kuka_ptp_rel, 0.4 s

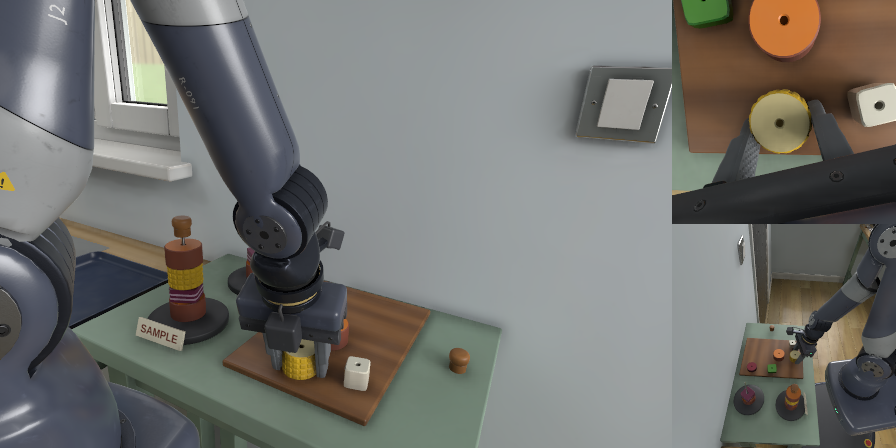R joints 45 23 133 49 17 85, 284 -155 25, 30 1 -95, 6 -100 1, 45. Torso joints 505. Camera -116 -294 347, 92 24 -32, 26 -96 5

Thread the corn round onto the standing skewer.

PTP_REL {A1 -0.95, A2 -4.79, A3 0.14, A4 -8.95, A5 3.01, A6 10.16}
GRIP(42.7)
